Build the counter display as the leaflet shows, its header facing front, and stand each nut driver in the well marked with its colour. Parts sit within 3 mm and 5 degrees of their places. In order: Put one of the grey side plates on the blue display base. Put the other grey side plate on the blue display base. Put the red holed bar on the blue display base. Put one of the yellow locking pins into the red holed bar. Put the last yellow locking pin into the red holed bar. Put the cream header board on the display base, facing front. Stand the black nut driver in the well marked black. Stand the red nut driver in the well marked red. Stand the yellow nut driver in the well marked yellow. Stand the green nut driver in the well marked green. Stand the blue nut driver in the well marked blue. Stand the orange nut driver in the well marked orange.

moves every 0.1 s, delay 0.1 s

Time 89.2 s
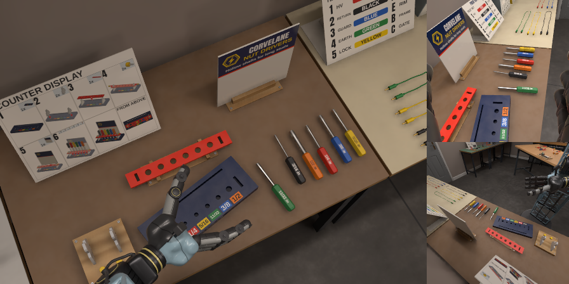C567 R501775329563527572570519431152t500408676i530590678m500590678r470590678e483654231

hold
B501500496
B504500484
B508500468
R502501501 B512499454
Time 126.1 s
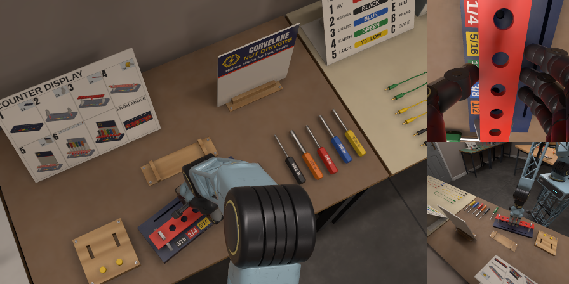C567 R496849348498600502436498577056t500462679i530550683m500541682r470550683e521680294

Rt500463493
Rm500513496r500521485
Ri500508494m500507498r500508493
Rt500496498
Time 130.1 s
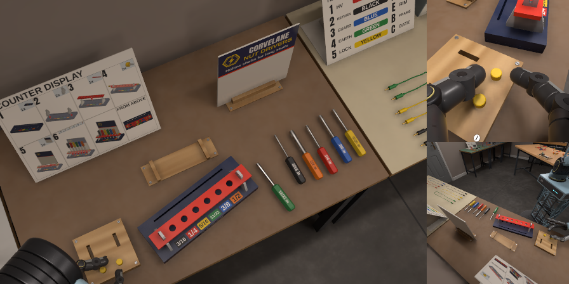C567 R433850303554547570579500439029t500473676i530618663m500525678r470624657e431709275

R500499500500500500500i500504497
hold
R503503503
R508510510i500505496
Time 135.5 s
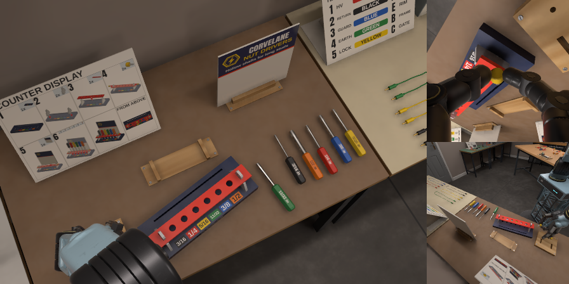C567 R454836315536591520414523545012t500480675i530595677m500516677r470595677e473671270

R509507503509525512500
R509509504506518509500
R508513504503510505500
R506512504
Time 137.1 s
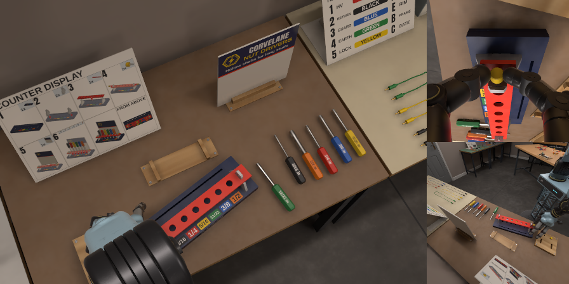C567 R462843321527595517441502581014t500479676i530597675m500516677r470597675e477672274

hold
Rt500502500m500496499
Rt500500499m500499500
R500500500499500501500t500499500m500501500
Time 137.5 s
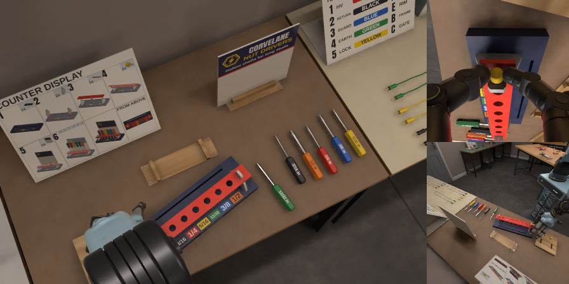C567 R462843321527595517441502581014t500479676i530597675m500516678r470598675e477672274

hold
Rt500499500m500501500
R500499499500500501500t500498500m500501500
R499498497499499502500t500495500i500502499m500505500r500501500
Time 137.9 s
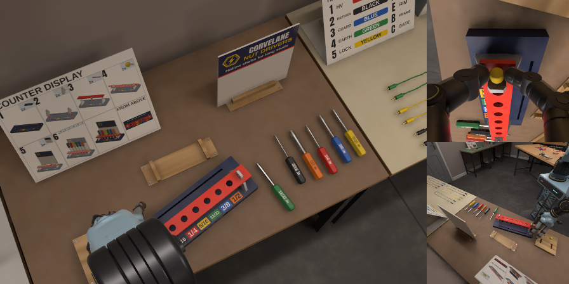C567 R462843321526595516441502581017t500478676i530597675m500517678r470598675e478672275

R498497494499498503500t500495500i500514492m500507500r500513493
R498498490498497504500t500497500i500519489r500517490
R499499487497497505500i500519488r500516490
R504500487497498506500i500514490r500514490
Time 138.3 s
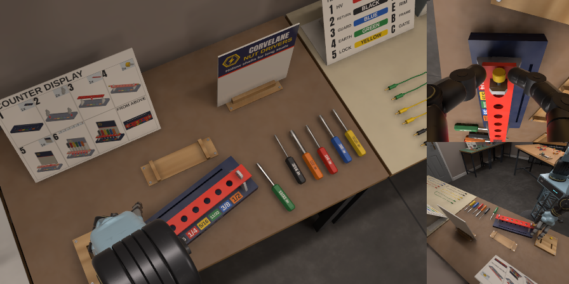C567 R461842319522596515439501579027t500473676i530609669m500523678r470608669e480671274

R507501488497498506500i500509493m500501500r500511492
R509501491498498504500i500505495r500507494
R508501497498499502500r500503497
R508501502499500501500i500503497r500502498
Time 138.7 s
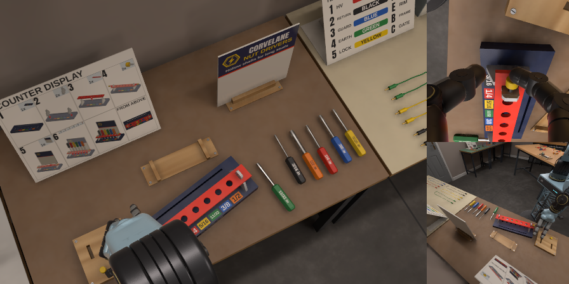C567 R463843314514598512436500577028t500473676i530622659m500525678r470623659e486668273

R507501505i500503497r500503497
R507500505i500503497
R506500504i500503497r500505496
R505500503i500503497
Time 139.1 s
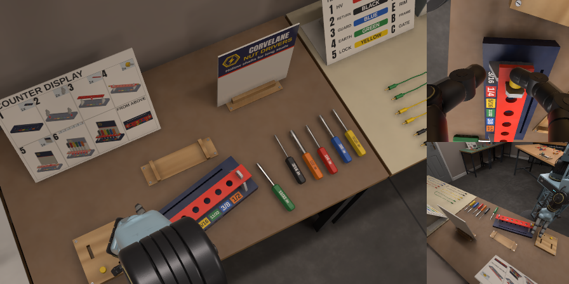C567 R466843316514598511436500577029t500473676i530619662m500525678r470621661e488668275

R504500503i500506495r500504496
Rr500501499
Ri500505496
R497499497i500503497
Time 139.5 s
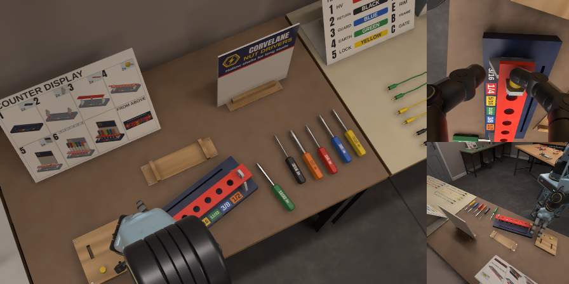C567 R468843317513598511436500577028t500473676i530622660m500525678r470625657e490669275

R494497496
R489491497
R486487500
R490490500
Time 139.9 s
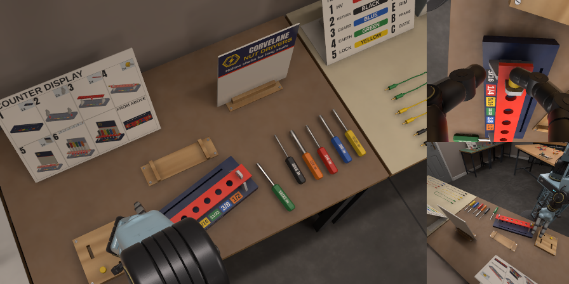C567 R465842316514598511436500577029t500473676i530624657m500525678r470625657e489668274

R496496500
hold
hold
hold
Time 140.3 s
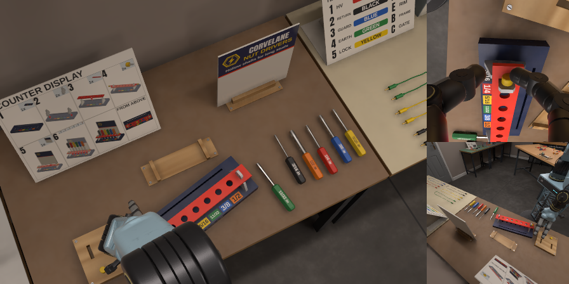C567 R463839316514598511436500577029t500473676i530625657m500525678r470625657e490667272

hold
R498496498499497499500t500499500m500501500
R495491496499493497500
R494491496498485493500
R494494496498477490500
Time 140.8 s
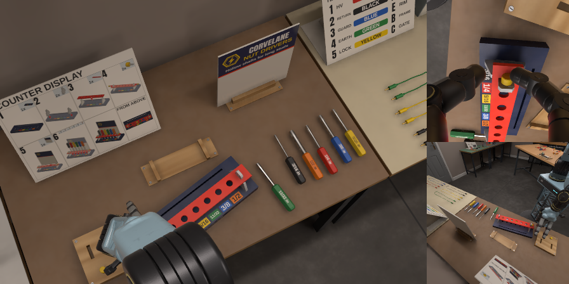C567 R462837315515598511433502574030t500473676i530625657m500525678r470625657e490666272

R494497496497472488500
R493497494496470486500
R492497494496469485500
R491498494497469485500
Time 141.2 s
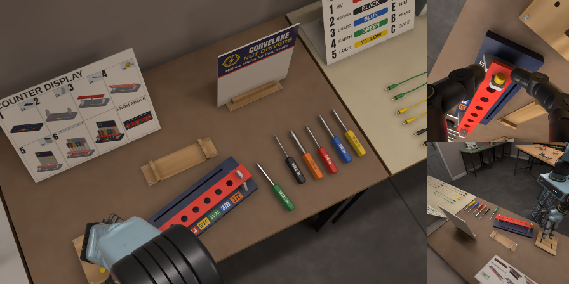C567 R460835313526596514412517545030t500472676i530625657m500526678r470625657e486667271

R490499493497469485500e482507502
R490500492497469485500
R490501493497469484500
R489500492497470484500
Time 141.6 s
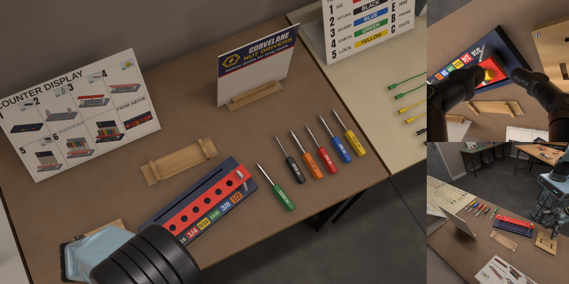C567 R456835311537590524407538502030t500472676i530625657m500526678r470625657e479670272

R488500491497470484500
R489502492497470484500
R488503492497470483500
R487503491497470483500
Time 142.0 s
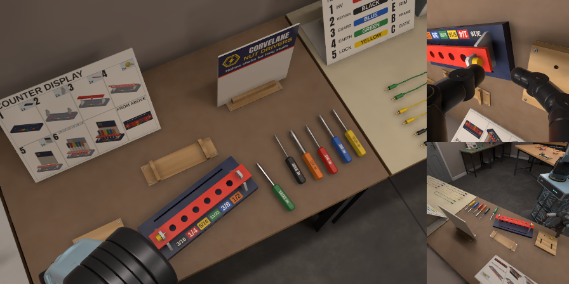C567 R452835308543582538426556462030t500472676i530625657m500526678r470625657e470673271

R487503491497470483500
R487503492498471483500
R487504492498471482500
R486504491498471481500
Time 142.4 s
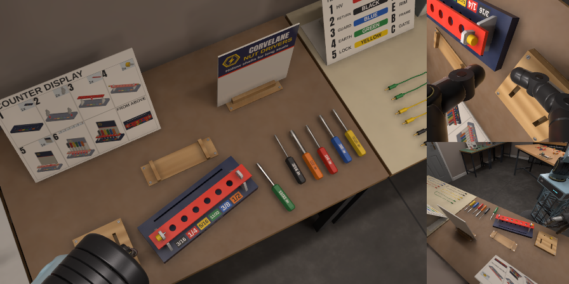C567 R446836305543573553464567435030t500472676i530625657m500526678r470625657e460677269

R486505491498471481500
R486505492498472481500
R487506492498472480500
R487506492499472480500
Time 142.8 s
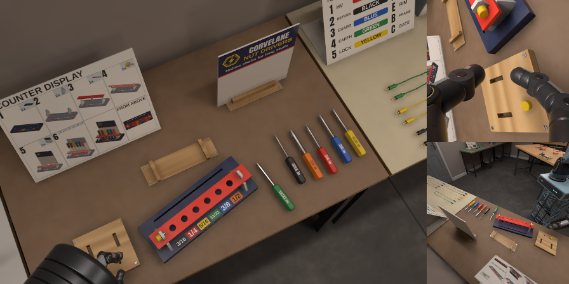C567 R440838302537564567512568428030t500472676i530625657m500526678r470625657e449683267

R487506493499472480500
R487506493500472480500
R489507493500473479500e479516494
R490508494501473479500
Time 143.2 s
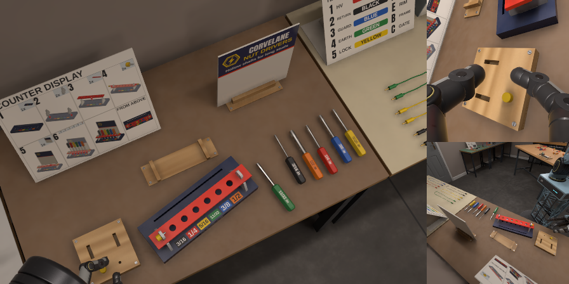C567 R435840299525557579558556441030t500472676i530625657m500526678r470625657e440689263

R490508495501473479500
R491508495501473479500
R493508496502473478500
R495509497502474479500
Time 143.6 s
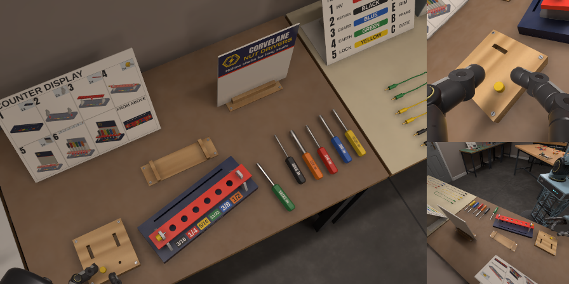C567 R430843297509550586590533471030t500472676i530625657m500526678r470625657e432695260

R497508498502476481500
R499507498502479484500
R500509499502485488500
R501511499501491493500
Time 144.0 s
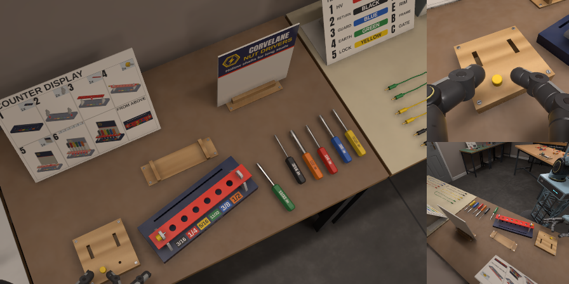C567 R428846297493547588600506505030t500472676i530625657m500526678r470625657e425700257

R501509500
hold
hold
hold
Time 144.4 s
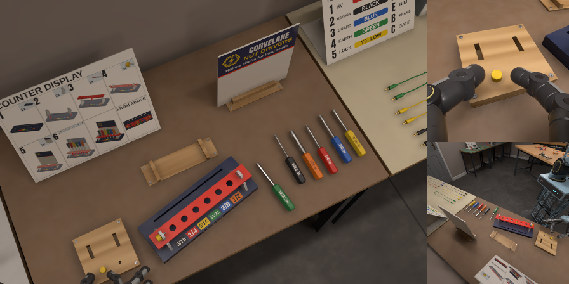C567 R428850296489547588599500513030t500472676i530625657m500526678r470625657e423704257

R499507507
R498514514
R498519515
R499518509
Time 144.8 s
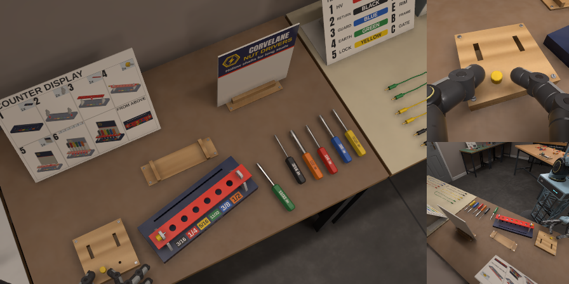C567 R427852299489547588599500513030t500472676i530625657m500526678r470625657e422707259

R500514503
R500510501
hold
hold
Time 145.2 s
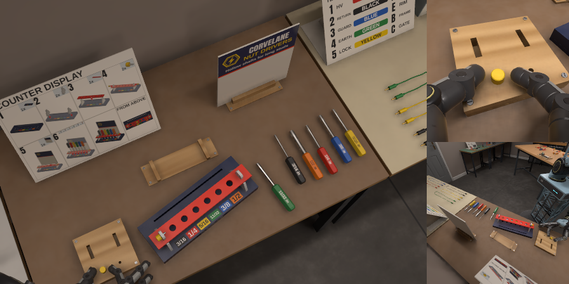C567 R427858302489547588599500513030t500472676i530625657m500526678r470625657e419713262

hold
Rt500502500m500498500
Rt500505500m500495500
hold
Rt500505500m500495500
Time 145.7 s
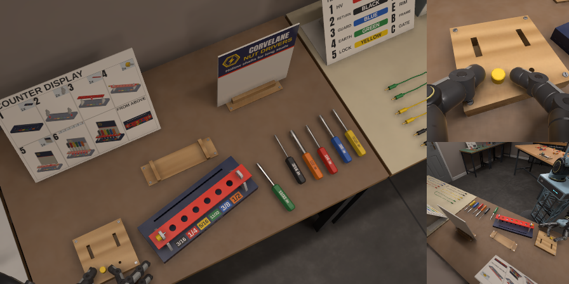C567 R427858302488547588599501513028t500473676i530625657m500524678r470625657e419713262

Rt500506500m500495500
Rt500506500m500495500
Rt500506499
Rt500505498i500499501m500495498r500499501
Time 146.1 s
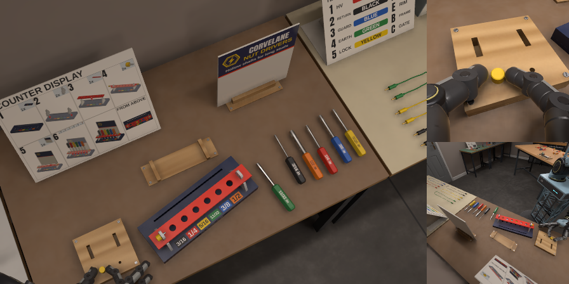C567 R427858301488547588599501513019t500477677i530625657m500518678r470625657e419713262

R502500500t500508497i500493506m500489496r500495505
R501493500t500512495m500484493r500493506
R501483500499501499500i500492506m500484493r500492507e512479499
R502473502497503501500t500508497i500492506m500489496r500491507
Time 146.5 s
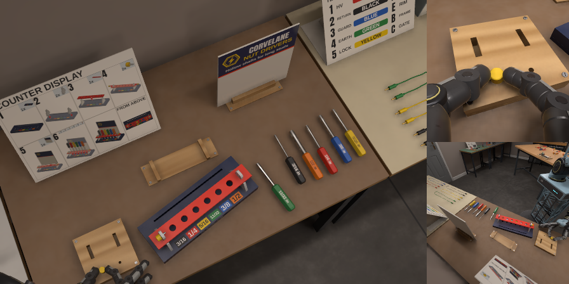C567 R427858302489547588599500513013t500480676i530620661m500516677r470620661e420712262

R504469505493506503500t500504499i500492506m500494498r500493505
R511468512491508504500t500505499i500492505m500493498
R518469519489509505500i500492505m500492497r500496503
R524470526489509505500t500507498i500492505m500489496r500495503
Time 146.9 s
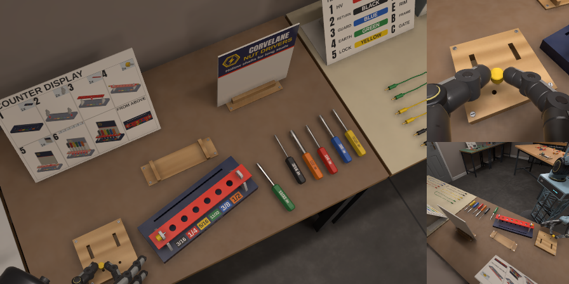C567 R429846304493553584600504505013t500480676i530610668m500516678r470610668e433695262

R531470533488509505500t500508497i500492505m500487495r500496502
R537470538488509505500t500509496i500492505m500485494r500499501
R542472541489508506500t500510496i500494503m500484493r500497502
R545475542490507506500r500496502
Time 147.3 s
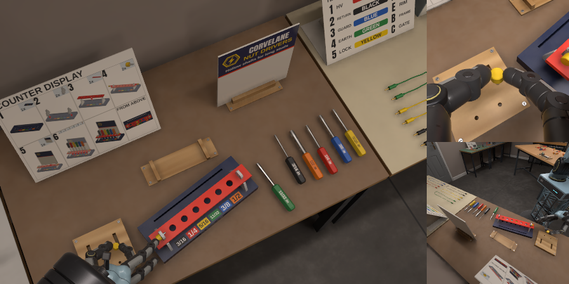C567 R441835316499566575599511491013t500480676i530601674m500516678r470606671e458674263

R546479542490507505500r500499501
R548481543490507505500t500510496i500498501m500483493r500499500
R549484542490506505500i500498501
R550487542490506505500r500502498
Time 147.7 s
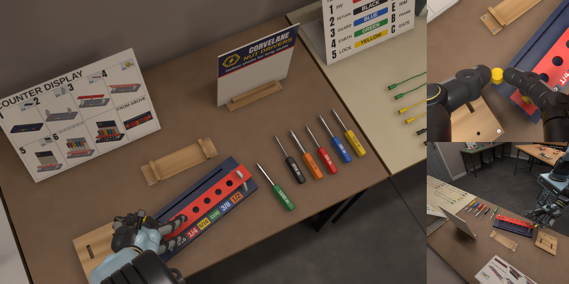C567 R459826334501576565596517479012t500480675i530597676m500516678r470606672e481663262

R551490540490506504500t500509497i500498500m500485494
R551492539490506504500
R550495537489506505500t500508498m500487495
R549497535489507505500t500506498m500490496
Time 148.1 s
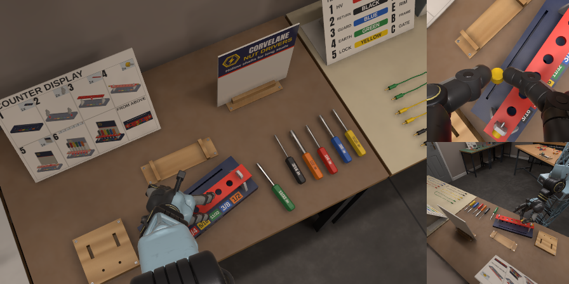C567 R480822350501585553593519468012t500480675i530594676m500516678r470601675e494660263

R550500534489507505500t500504499i500501500m500493498
R551503534488507504500t500505498m500491497e484519526
R556508534486508505500t500506498m500490496e489526537
R557511533484509506500t500505498m500491496e496532545
